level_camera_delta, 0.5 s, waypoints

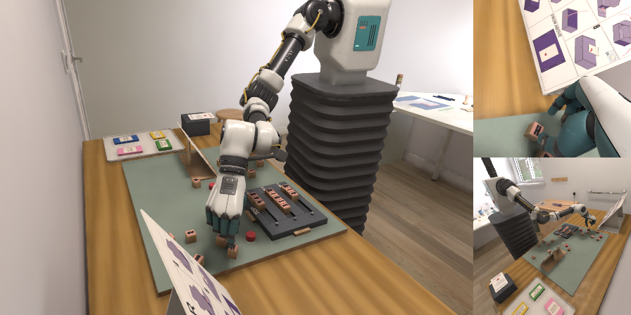R 0 456 539, 0 100 0, -20 0 -98, 16, tips 15 25 124, 15 68 125, 7 43 74, -10 40 66, -21 39 60. Base. Camera 534, 1 44 90, 100 -2 0

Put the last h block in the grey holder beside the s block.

R500513506500504500501t500500500i500500500m500500500r500500500l500500500 B500500500
